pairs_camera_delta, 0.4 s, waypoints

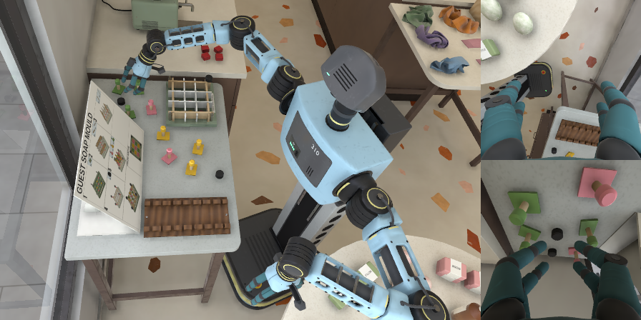R -425 -286 1437, -59 59 56, 33 80 -50, 39, tips 19 -28 131, 19 27 131, -19 27 131, -19 -27 131. L 91 336 993, -16 56 81, -92 22 -33, 112, tips 19 66 131, 19 -66 131, -19 -66 131, -19 66 131. Base. Camera 2031, 16 -56 -81

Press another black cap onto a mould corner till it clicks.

R: position x=-20 y=+12 z=+21 rotation rx=-0.1 ry=+0.3 rz=+2.8 grip=-1 thumb thumb_x=+0 thumb_y=+0 thumb_z=+0 index index_x=+0 index_y=+0 index_z=+0 middle middle_x=+0 middle_y=+0 middle_z=+0 ring ring_x=+0 ring_y=+0 ring_z=+0 | L: position x=+1 y=+0 z=+0 rotation rx=+0.1 ry=+0.0 rz=+0.0 | base forward=+0 left=+0 turn_left=+0.0
